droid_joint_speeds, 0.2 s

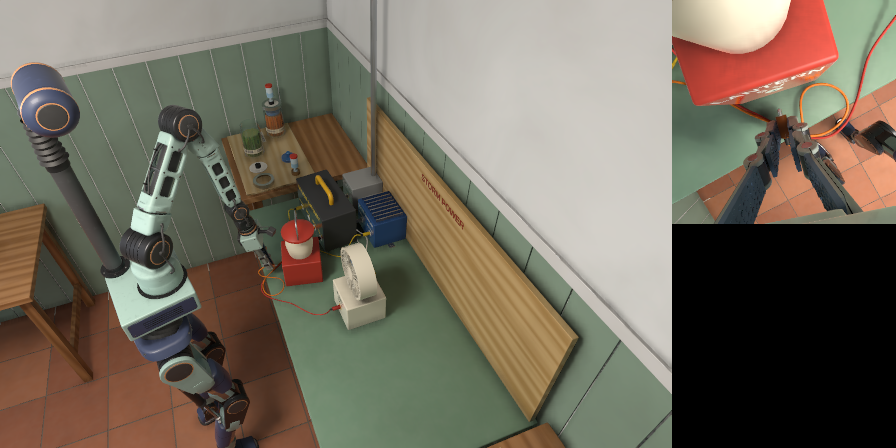R joints -29 36 -15 138 16 -3 30, 384 53 868, 20 -11 -97, -47 -88 0, 13. Torso joints 436. Base. Camera 40 -1100 2149, 35 64 -69, 85 -53 -5

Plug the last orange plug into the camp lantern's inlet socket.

[0.00, 0.02, 0.03, -0.04, -0.03, 0.00, -0.03, 1.00, 0.000, 0.000, 0.000, 0.00]
